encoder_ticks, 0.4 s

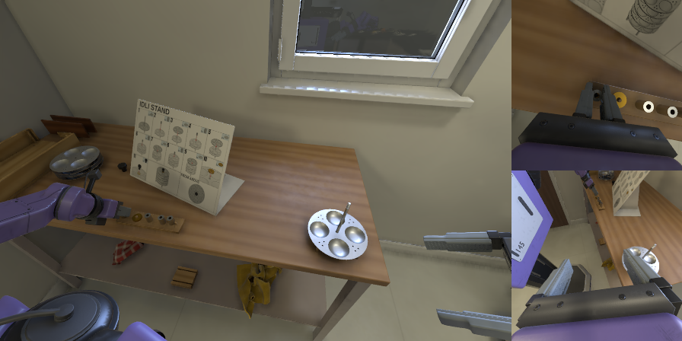R joints 139 81 58 128 129 74 -84, 364 -140 1091, -5 83 -56, 98 14 12, 94. L joints 61 129 91 119 79 36 5, 319 616 853, 50 18 -85, 34 -94 0, 18. Torso joints 688. Base. Head 27 41. Camera 125 38 1411, 67 34 -66, 45 -89 0
3635,2975,2713,3505,3515,2888,1094,94,2738,3520,3086,3403,2942,2454,2110,18,688,0,0,2048,2354,2519

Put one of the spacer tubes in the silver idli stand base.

3634,2974,2712,3505,3515,2888,1094,94,2727,3525,3175,3437,2978,2524,2052,0,688,0,0,2048,2354,2519
